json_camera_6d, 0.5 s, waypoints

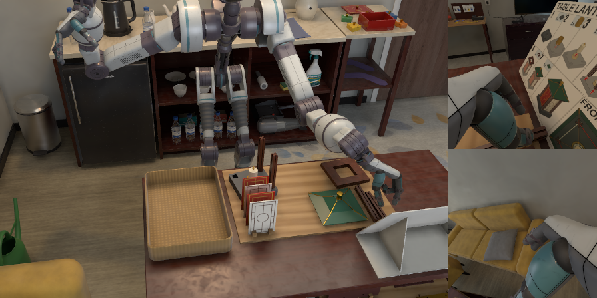R -567 -381 1735, 44 88 -19, -90 43 -10, 119, tips 21 -14 152, 30 130 154, 6 130 155. L 599 190 1636, 8 98 15, -98 11 -15, 15, tips 22 -33 153, 23 -83 154, 9 -54 93. Base. Camera 2015, 1 -79 -61
{"right": {"position": [-0.567, -0.381, 1.735], "rotation": [0.005, -0.214, -0.977, -0.899, 0.427, -0.099], "gripper": 0.119, "thumb": [0.021, -0.014, 0.152], "index": [0.030, 0.130, 0.154], "middle": [0.006, 0.130, 0.155]}, "left": {"position": [0.599, 0.190, 1.636], "rotation": [0.167, 0.138, -0.976, -0.982, 0.107, -0.153], "gripper": 0.015, "thumb": [0.022, -0.033, 0.153], "index": [0.023, -0.083, 0.154], "middle": [0.009, -0.054, 0.093]}, "base": [0.000, 0.000, 0.000]}

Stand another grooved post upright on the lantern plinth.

{"right": {"position": [-0.567, -0.382, 1.735], "rotation": [0.006, -0.214, -0.977, -0.898, 0.428, -0.099], "gripper": 0.119, "thumb": [0.021, -0.014, 0.152], "index": [0.030, 0.130, 0.154], "middle": [0.006, 0.130, 0.155]}, "left": {"position": [0.602, 0.228, 1.627], "rotation": [0.178, 0.226, -0.958, -0.981, 0.111, -0.157], "gripper": 0.015, "thumb": [0.022, -0.033, 0.154], "index": [0.023, -0.082, 0.154], "middle": [0.009, -0.054, 0.093]}, "base": [0.000, 0.000, 0.000]}
